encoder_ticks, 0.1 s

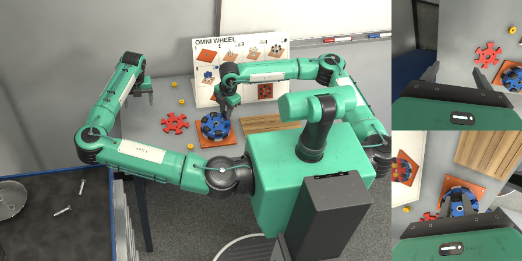R joints 91 2 -92 88 -89 88 -34, 523 124 94, 0 0 -100, -87 -50 0, 27. L joints 106 69 -101 96 96 -93 27, 569 469 156, 0 0 -100, 0 -100 0, 85. Torso joints 567. Base. Camera -615 450 1362, 64 -11 -76, -17 -99 1
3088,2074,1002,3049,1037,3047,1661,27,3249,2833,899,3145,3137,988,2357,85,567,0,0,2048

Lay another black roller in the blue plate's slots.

3084,2073,1000,3048,1034,3045,1660,13,3249,2833,899,3144,3137,988,2357,85,567,0,0,2048
